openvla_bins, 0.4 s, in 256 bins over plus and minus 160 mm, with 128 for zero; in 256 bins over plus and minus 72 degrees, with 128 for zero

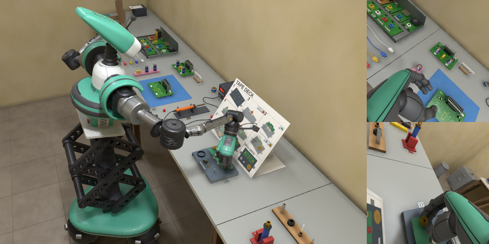R 197 192 1507, -3 81 59, -34 55 -77, 4, tips 5 37 122, 24 59 126, 6 53 124, -10 43 56, -22 42 51. L -244 -431 2077, 59 81 -5, -20 8 -98, 32, tips 15 -24 124, 24 -70 125, 6 -70 125, -10 -40 66, -21 -39 60. Base. Camera 1096, 2 -80 -60

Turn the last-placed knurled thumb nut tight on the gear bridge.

127 127 129 131 64 81 82 129 112 130 129 142 128 129 144 129 128 126 135 128 126 134 128 128 128 128 128 128 84 128 128 128 128 128 128 128 128 128 128 128 128 128 128 128 128 128 128
